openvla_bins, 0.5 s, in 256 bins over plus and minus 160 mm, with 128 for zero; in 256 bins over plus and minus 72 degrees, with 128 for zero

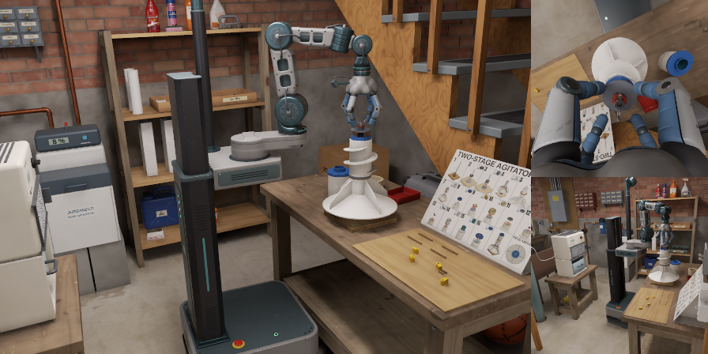R 345 -206 1649, 5 95 31, 70 -25 67, 68, tips 0 -44 157, 43 0 158, 0 43 158, -43 0 157. Base. Camera 712, -5 -95 -31

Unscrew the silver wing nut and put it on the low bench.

121 121 144 128 131 129 112 128 128 128 128 128 128 128 128 128 128 128 128 128 128 128
